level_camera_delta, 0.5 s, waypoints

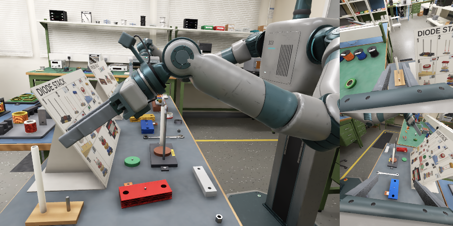R -95 170 994, 13 63 -76, -99 0 -16, 128. L -185 174 405, -80 59 -10, -12 0 99, 41. Camera 365, 1 29 96, 100 -5 0

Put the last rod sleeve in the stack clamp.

R500500500 L427555492500500500492
